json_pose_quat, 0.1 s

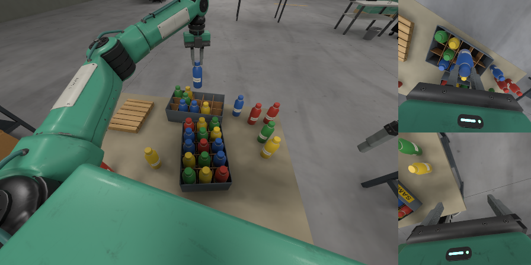R 432 -385 297, 0 0 -100, 0 -100 0, 110. L 768 241 291, 0 -1 -100, 47 -88 0, 28. Base. Head 18 51. Camera 128 22 588, 59 19 -78, 31 -95 0
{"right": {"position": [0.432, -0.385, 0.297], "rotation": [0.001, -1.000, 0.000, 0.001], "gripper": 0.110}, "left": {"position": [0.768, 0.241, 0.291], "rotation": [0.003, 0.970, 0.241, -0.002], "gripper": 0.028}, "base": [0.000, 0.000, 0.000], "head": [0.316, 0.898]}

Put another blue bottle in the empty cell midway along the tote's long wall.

{"right": {"position": [0.432, -0.384, 0.297], "rotation": [0.000, -1.000, 0.000, 0.001]}, "left": {"position": [0.775, 0.239, 0.289], "rotation": [0.004, 0.970, 0.241, 0.001], "gripper": 0.000}, "head": [0.313, 0.898]}
